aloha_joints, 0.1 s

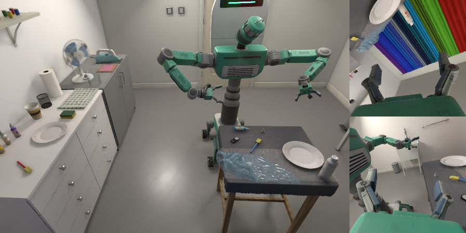R joints 132 59 23 120 33 -51 72, 398 -185 232, -1 100 -8, 90 -2 -44, 116. L joints 144 84 19 137 -28 33 87, 506 357 232, 94 -34 -7, 33 84 42, 116. Torso joints 218. Base. Camera 1676 -527 1009, -80 -1 -60, 3 100 -4
[2.509, 1.466, 0.323, 2.388, -0.480, 0.573, 1.522, 1.00, 2.295, 1.028, 0.398, 2.094, 0.567, -0.886, 1.252, 1.00, 0.218, 0.000, 0.000, 0.000]

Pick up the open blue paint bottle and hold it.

[2.502, 1.446, 0.328, 2.395, -0.476, 0.593, 1.528, 1.00, 2.295, 1.034, 0.392, 2.088, 0.563, -0.896, 1.254, 1.00, 0.218, 0.000, -0.001, -0.001]
